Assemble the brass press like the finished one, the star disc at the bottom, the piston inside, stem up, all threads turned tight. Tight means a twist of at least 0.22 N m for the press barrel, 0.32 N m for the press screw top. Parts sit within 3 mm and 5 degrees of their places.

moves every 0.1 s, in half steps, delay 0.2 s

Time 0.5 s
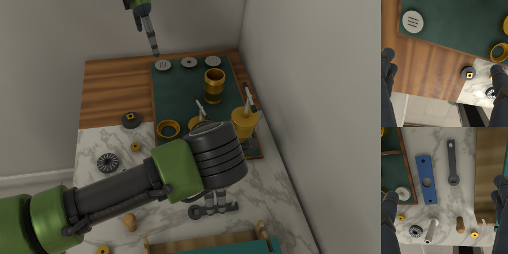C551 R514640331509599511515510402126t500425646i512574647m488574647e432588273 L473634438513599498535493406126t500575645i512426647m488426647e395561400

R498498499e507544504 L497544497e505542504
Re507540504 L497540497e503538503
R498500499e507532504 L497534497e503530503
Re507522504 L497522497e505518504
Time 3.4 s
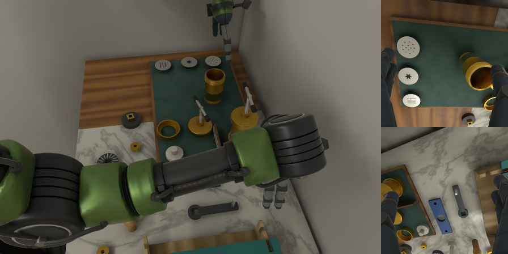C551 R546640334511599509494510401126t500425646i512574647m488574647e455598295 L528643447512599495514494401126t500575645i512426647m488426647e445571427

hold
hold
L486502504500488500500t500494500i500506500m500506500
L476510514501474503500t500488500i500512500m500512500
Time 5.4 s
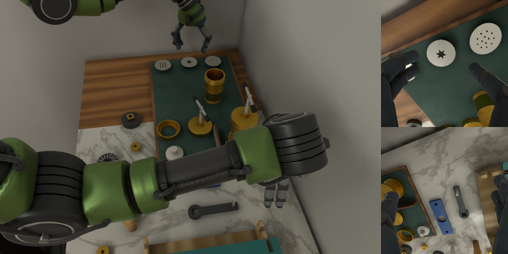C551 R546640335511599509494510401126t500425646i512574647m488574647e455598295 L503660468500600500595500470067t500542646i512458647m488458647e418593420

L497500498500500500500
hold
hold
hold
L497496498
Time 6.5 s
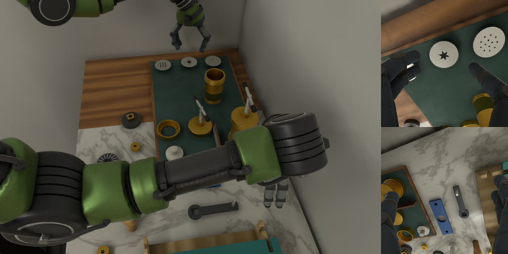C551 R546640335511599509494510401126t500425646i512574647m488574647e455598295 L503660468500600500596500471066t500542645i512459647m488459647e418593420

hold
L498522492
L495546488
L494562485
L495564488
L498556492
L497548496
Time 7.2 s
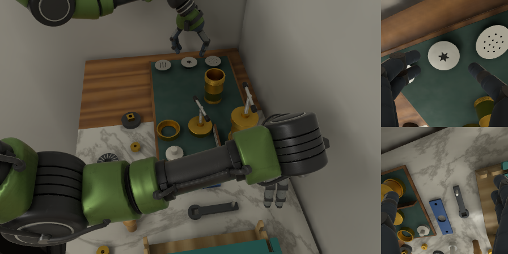C551 R546640335511599509494510401126t500425646i512574647m488574647e455598295 L502667466500600500596500471066t500542645i512459647m488459647e418593420

L497532496
hold
hold
hold
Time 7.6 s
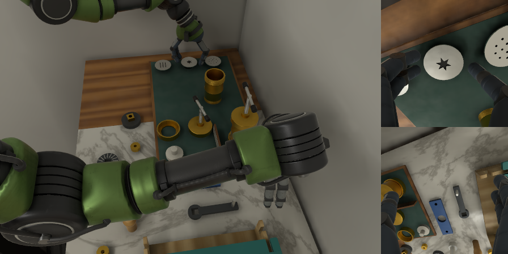C551 R546640335511599509494510401126t500425646i512574647m488574647e455598295 L502674466500600500596500471066t500542645i512459647m488459647e419592421

hold
Lt500496500i500504500m500504500
Lt500495500i500505500m500505500
Lt500495500i500505500m500505500
Lt500495500i500505500m500505500
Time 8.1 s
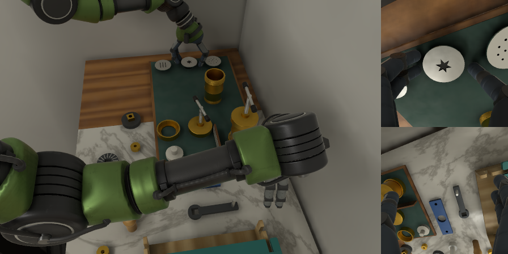C551 R546640335511599509494510401126t500425646i512574647m488574647e455598295 L502674466500600500596500471061t500540645i512462647m488462647e419592421

Lt500499500i500501500m500501500
Lt500497500i500502500m500502500
Lt500499500
Lt500497500i500503500m500502500
L497496498m500503500
L486480485500502500500t500497500
L473466466500506500500
L450462433500510500500t500497499
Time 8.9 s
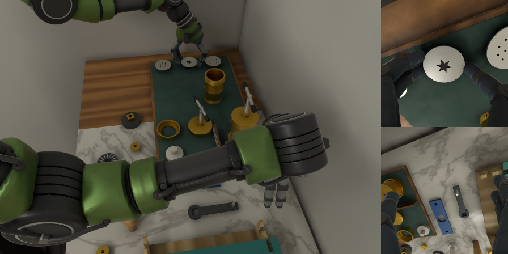C551 R546640335511599509494510401126t500425646i512574647m488574647e455598295 L502674465500600500596500471052t500535646i512466647m488466647e419593420

L432470404500514500500i500503499
L424478377500516500500
L427484360500518500500
L439486351499520502500
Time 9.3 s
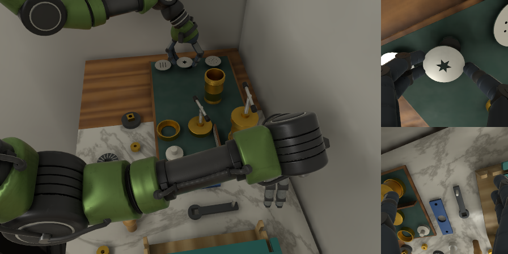C551 R546640335511599509494510401126t500425646i512574647m488574647e455598295 L494669454500600500594500465052t500535645i512466647m488466647e407600410

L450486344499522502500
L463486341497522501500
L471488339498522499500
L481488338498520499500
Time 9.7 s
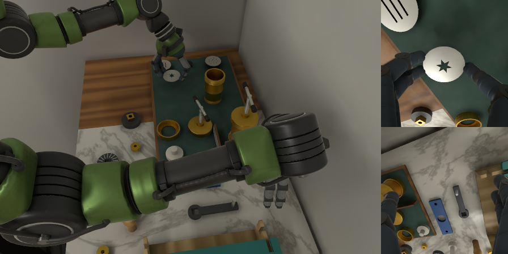C551 R546640335511599509494510401126t500425646i512574647m488574647e455598295 L487667434500600501590500457052t500535645i512466646m488466647e394604398

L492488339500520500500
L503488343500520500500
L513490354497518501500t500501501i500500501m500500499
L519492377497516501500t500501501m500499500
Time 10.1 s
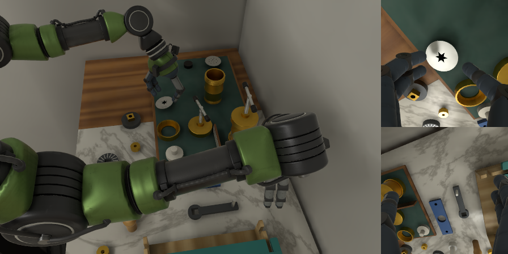C551 R546640335511599509494510401126t500425646i512574647m488574647e455598295 L484665407500600501584501446048t500533645i512468646m488468647e386605393

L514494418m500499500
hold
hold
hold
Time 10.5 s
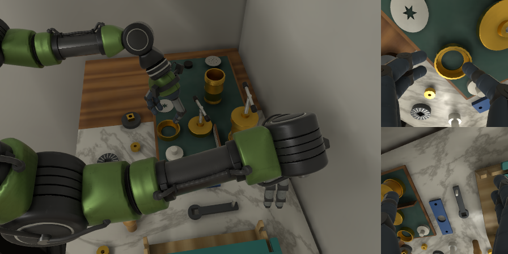C551 R546640335511599509494510401126t500425646i512574647m488574647e455597295 L487665392499600500581501441049t500534646i512468647m488467647e387605393

hold
Lt500501500i500498500m500499500
L499494502t500508500i500491500m500492500
L497480510500504500500
L494468522500512500500
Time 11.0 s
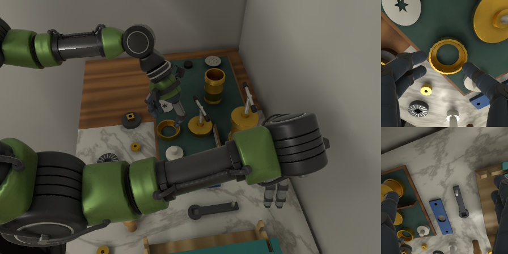C551 R546640335511599509494510401126t500425646i512574647m488574647e455598295 L487664391499600500580500440050t500534646i512467647m488467647e387605393

L491472541500528500500t500503500m500497500
L488484558500544500500
L486502575500558500500
L484514585500566500500
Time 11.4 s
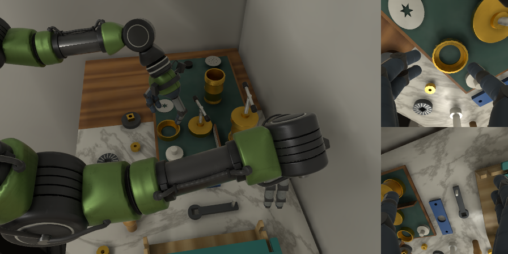C551 R546640335511599509494510401126t500425646i512574647m488574647e455598295 L486661394499600500576500435065t500542646i512459647m488460647e388605393

L485520588498566499500
L486520582498560499500
L488516567498548499500
L490510550501538498500
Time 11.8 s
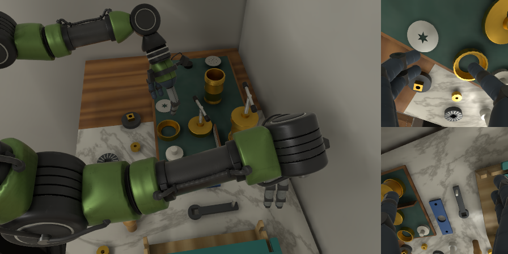C551 R546640335511599509494510401126t500425646i512574647m488574647e455598295 L484663407499600500550500414066t500542646i512459647m488460647e394604396

L494506531501524498500
hold
hold
hold
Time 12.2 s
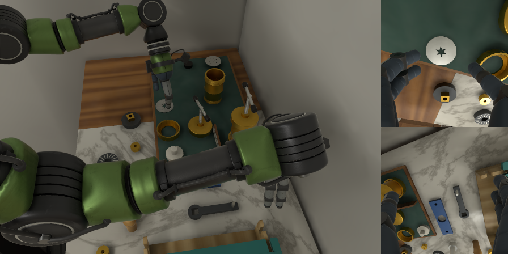C551 R546640335511599509494510401126t500425646i512574647m488574647e455598295 L483665415500600500532500405066t500542646i512459647m488460647e397604398

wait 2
Lt500502500i500498500m500498500
Lt500510502i500490502m500490502
Lt500522502i500482502m500479502
Lt500528500i500473500m500472500
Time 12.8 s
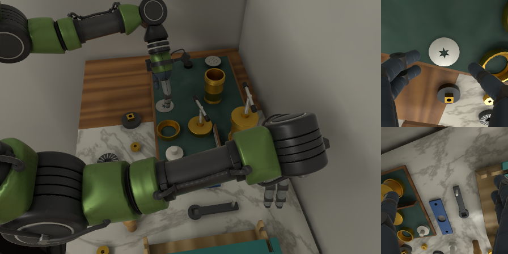C551 R546640335511599509494510401126t500425646i512574647m488574647e455598295 L483665415500600500531500405068t500543646i512458647m488459647e397603399

Li500480499m500480499
Lt500513498i500484498m500486498
Li500492498
hold
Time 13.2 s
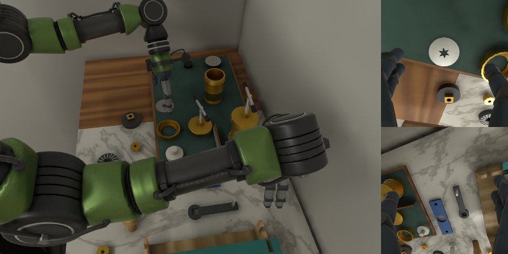C551 R546640335511599509494510401126t500425646i512574647m488574647e455598295 L483665415500600500531500405123t500571647i512432648m488431648e397603399

hold
Lt500492500i500508500m500508500
Lt500488500i500512500m500512500
Lt500490499i500511499
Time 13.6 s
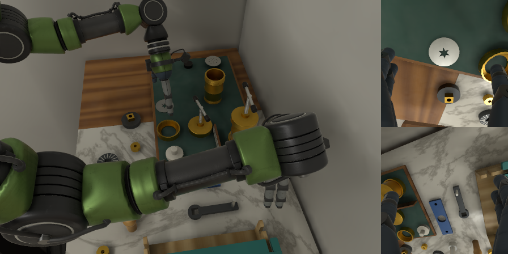C551 R546640335511599509494510401126t500425646i512574647m488574647e455598295 L483665415500600500531500405123t500571647i512431647m488431647e397603399

Lt500491499i500510499m500510499
Lt500490499i500511499m500510499
Lt500489500i500512500m500511500
Lt500488500i500513500m500512500
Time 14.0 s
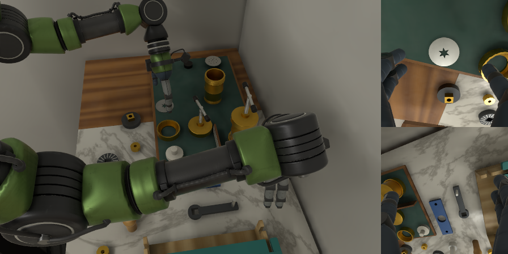C551 R546640335511599509494510401126t500425646i512574647m488574647e455598295 L483665415500600500531500405099t500559646i512443646m488443647e397603399

Lt500488498i500513495m500512497
Lt500488494i500513491m500512493
Lt500487488i500513486m500513487
Lt500492492i500501500m500504496
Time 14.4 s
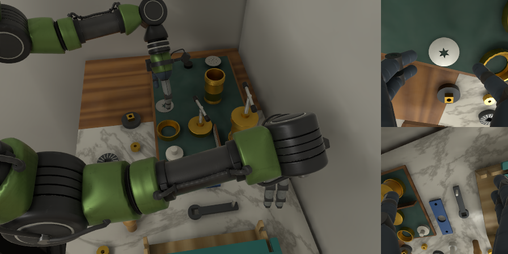C551 R546640335511599509494510401126t500425646i512574647m488574647e455598295 L483665415500600500531500405068t500544643i512460642m488458644e397603399

Lt500496499i500501501m500502500
Lt500496494i500502495m500503494
Lt500499499i500502497m500502498
Lt500497498i500502498m500502498
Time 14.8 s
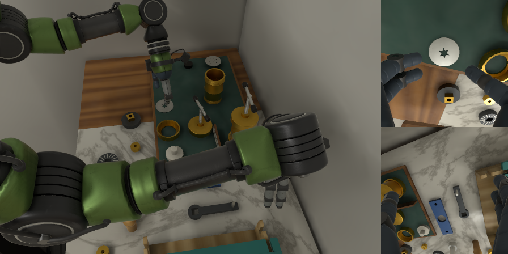C551 R546640335511599509494510401126t500425646i512574647m488574647e455598295 L483665415500600500531500405053t500535636i512465637m488465638e397603399

Lt500501499i500499500m500498500
Lt500499499i500501499m500501499
Lt500500496i500501496m500501496
Lt500500499i500500499m500500499
Lt500497499i500502500m500502500
Lt500500499i500500499m500500499
Lt500497499i500502499m500502499
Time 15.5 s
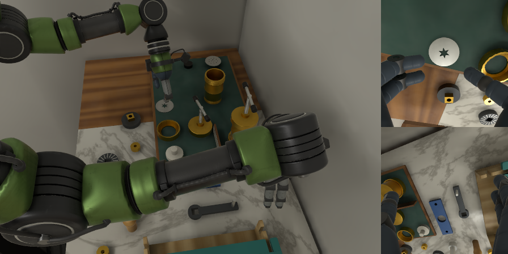C551 R546640335511599509494510401126t500425646i512574647m488574647e455598295 L483665415500600500531500405047t500532631i512468633m488468633e397603399

L497512501t500497499i500502499m500503499
L496536503t500502500i500499500m500499500
L496556503t500499498i500501498m500501498
L496562503t500502499i500499498m500499498
L497558501i500499499
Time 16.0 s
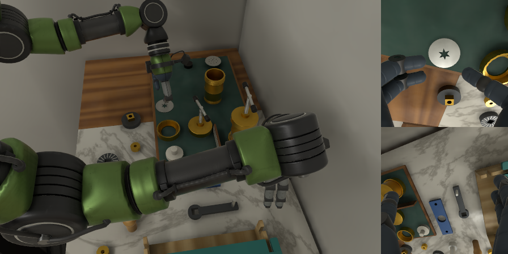C551 R546640335511599509494510401126t500425646i512574647m488574647e455598295 L483669415500600500531500405046t500532630i512469632m488469632e398603399

L497552501500500500500t500502500
L497540501
hold
hold
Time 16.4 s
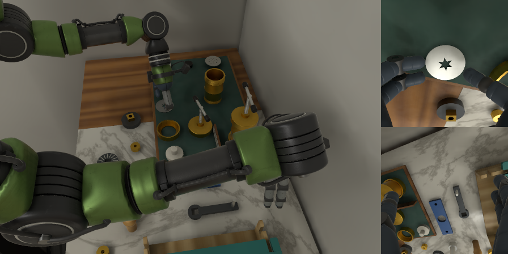C551 R546640335511599509494510401126t500425646i512574647m488574647e455598295 L483677415500600500531500405048t500533630i512468631m488468631e399603399

hold
L498500499
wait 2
Lt500495500i500505500m500505500
hold
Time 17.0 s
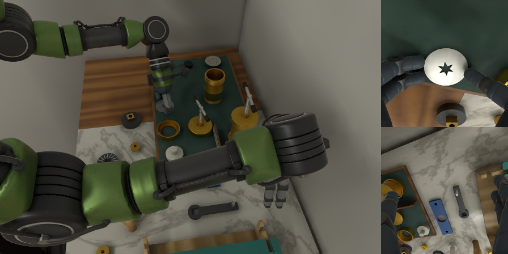C551 R546640335511599509494510401126t500425646i512574647m488574647e455598295 L483679415500600500531500405048t500533630i512468631m488468631e399603400

Lt500495500i500505500m500505500
Lt500499499i500501499m500501499
L498502499t500496498i500502499m500502499
Li500503498m500503498
L498504499t500495498i500504499m500504499
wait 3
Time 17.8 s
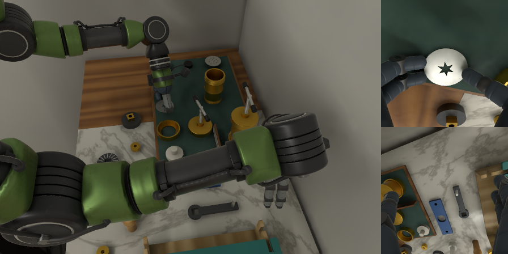C551 R546640335511599509494510401126t500425646i512574647m488574647e455598295 L483679415500600500531500405043t500530629i512470631m488470631e400603400

hold
hold
L497504501
L497504501502500501500
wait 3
L497492501500500500500
L497482501
L497466501
L499452497
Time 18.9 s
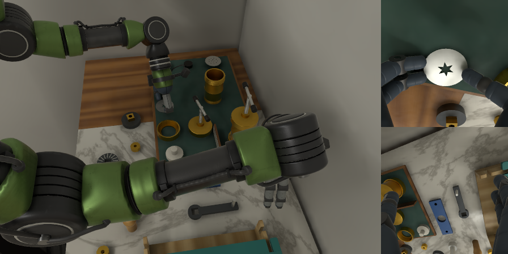C551 R546640335511599509494510401126t500425646i512574647m488574647e455598295 L483679415500600500531500405043t500530629i512470631m488470631e399603400

L499442486500492500500
L498442467500484500500
L500454436500468500500
L501470409500454500500
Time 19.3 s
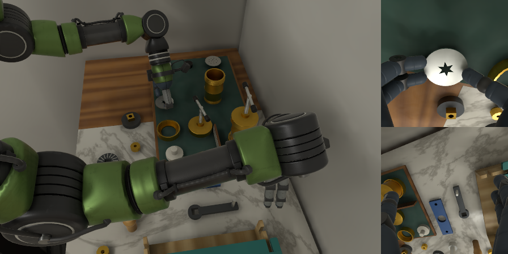C551 R546640335511599509494510401126t500425646i512574647m488574647e455598295 L483672415500600500533500406043t500531629i512470631m488470631e397604398

L501482393500446500500
L501488393500446500500
L500490406498454499500
L500494427498464499500
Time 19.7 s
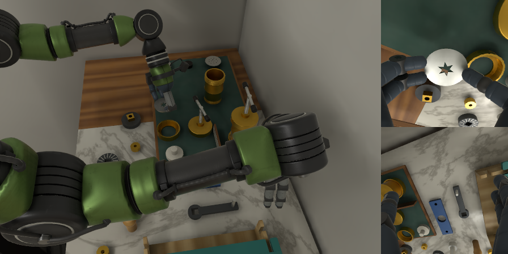C551 R546640335511599509494510401126t500425646i512574647m488574647e455598295 L483668402499600501553501415043t500531629i512470631m488470631e390605394

L499496453498476499500
hold
hold
hold
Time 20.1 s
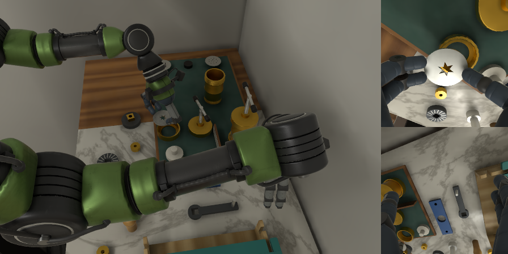C551 R546640335511599509494510401126t500425646i512574647m488574647e455598295 L484667391499600500569501427043t500531629i512470631m488470631e386605393

hold
hold
L506510497499500497500
L513524493
L517532494
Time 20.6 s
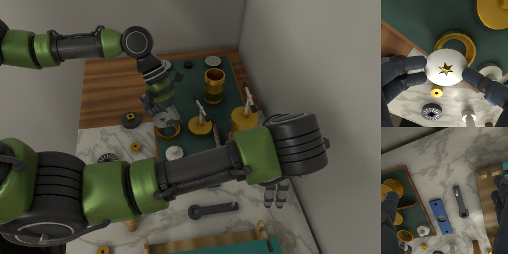C551 R546640335511599509494510401126t500425646i512574647m488574647e455598295 L484667390499600500569500428043t500531629i512470631m488470631e386605393

L517534494499500497500
L512530495
L507526495
L502518497501500498500
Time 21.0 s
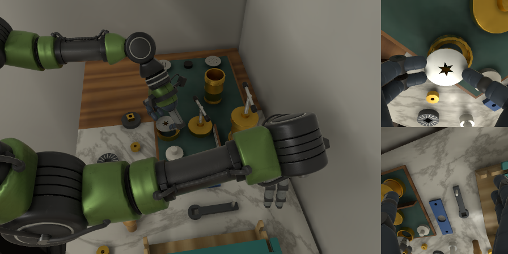C551 R546640335511599509494510401126t500425646i512574647m488574647e455598295 L486671389501600499569499428043t500531629i512470631m488470631e389605393

hold
Lt500496500i500504498m500504498
hold
hold
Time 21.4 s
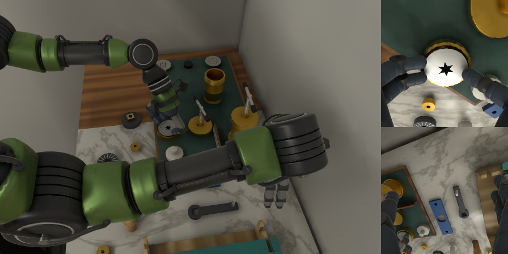C551 R546640335511599509494510401126t500425646i512574647m488574647e455598295 L487674389501600500569499428043t500531629i512470631m488471631e389605393

Lt500497499i500502500m500502500
L497496501t500500499i500499500m500499500
Lt500501499i500498500m500498500
L497490501t500503501i500496501m500496501
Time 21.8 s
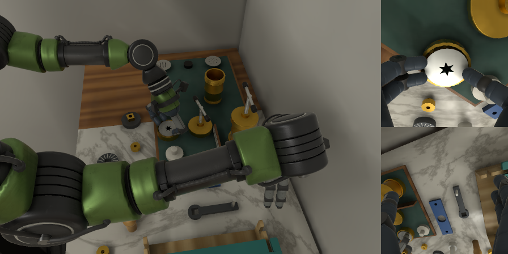C551 R546640335511599509494510401126t500425646i512574647m488574647e455598295 L487674389501600500569499428043t500531630i512471630m488471630e389605393

L497470501t500503502i500496502m500496502
L498446499
L498430499
L498430499
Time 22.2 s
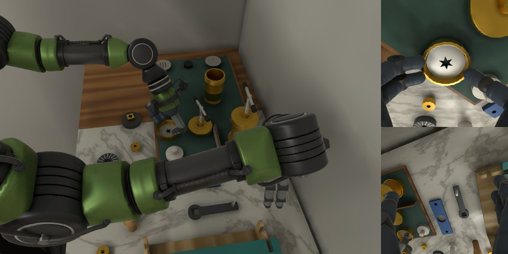C551 R546640335511599509494510401126t500425646i512574647m488574647e455598295 L487672389501600500569499428049t500534631i512467632m488467632e388605393

L497448501
hold
hold
hold
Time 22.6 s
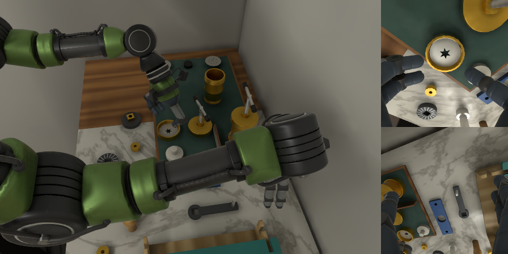C551 R546640335511599509494510401126t500425646i512574647m488574647e455598295 L487662389502600500569499428051t500534631i512467632m488467632e388605393

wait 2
Lt500502502i500498502m500498502
Lt500512509i500489509m500489509
Lt500526514i500475514m500475514
Lt500534512i500468512m500468512
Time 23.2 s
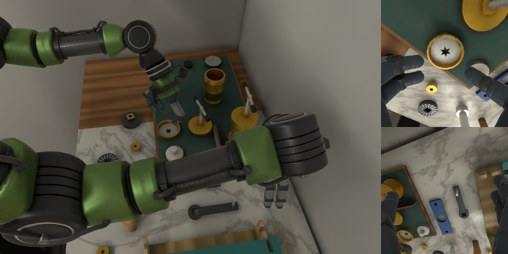C551 R546640335511599509494510401126t500425646i512574647m488574647e455598295 L487662389501600500569499428058t500538634i512463636m488463635e388605393

Lt500527506i500473506m500473506
Li500485501m500485501
Lt500507499i500493499m500493499
Lt500503499
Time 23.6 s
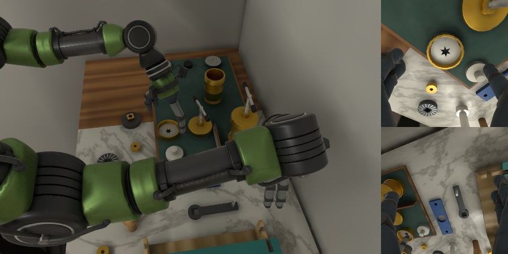C551 R546640335511599509494510401126t500425646i512574647m488574647e455598295 L487662389501600500569499428124t500571646i512430647m488430647e388605393

hold
R483502509500502500500t500508500i500492500m500492500 L499498502501504494500t500492500i500508500m500508500
R458510527499504502500t500512500i500488500m500488500 L502496505504510484500t500488500i500512500m500512500
R425522547497508505500t500511500i500489500m500489500 L502494513509518471500t500488500i500512500m500512500
R394532566496512507500t500510499i500490499m500490499 L504492518515526458500t500489500i500511500m500511500
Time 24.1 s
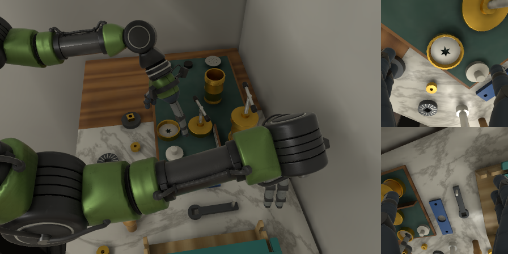C551 R546641335511599509494510401122t500429646i512569647m488569647e454598295 L487662389502600500569498427123t500571646i512431647m488431647e387605393

R374538581493516508500t500511500i500489500m500489500 L502490524518534448500t500494500i500501500m500501500
R361540587493516508500t500511500i500489500m500489500 L503488527522538441500i500503500m500503500
R359542591493518508500t500512500i500488500m500488500 L505490528521540438500t500498500i500502500m500503500
R358542590495518509500t500511500i500489500m500489500 L507490529522540437500t500496500i500504500
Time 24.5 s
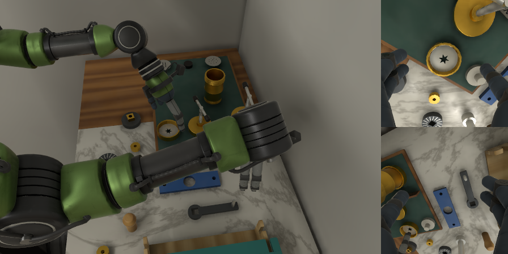C551 R531645345508600506487507401094t500444646i512555647m488555647e441602296 L488661392524597505557491418100t500558646i512441647m488441647e378605392

R360542589495518509500t500511500i500489500m500489500 L509490533522540437500i500504500m500504500
R365542585495516509500t500511500i500488500m500488500 L512488539523540435500t500499500i500501500m500501500
R377538576496514507500t500512500i500488500m500488500 L518484549523542435500t500494500i500505500m500506500
R397530564497512505500t500512500i500488500m500488500 L527478566523542435500t500499500i500501500m500501500
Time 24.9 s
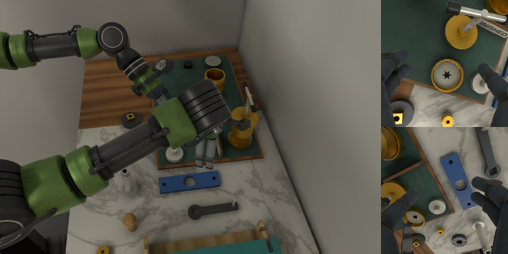C551 R509652358504600502478503403067t500457646i512542647m488542647e429604295 L490659397555584507534485407093t500555646i512445647m488445647e370604389

R426522546500508504500t500503499i500498499m500498499 L535472581524542433500t500493500i500505500m500505500
Rt500508498i500494499m500494499 L541466590522542432500t500502500i500500499m500499500
R480506512501502503500t500503500i500498500m500498500 L543464595521538438500
Rt500507499i500494499m500494499 L545460599517530450500i500498500
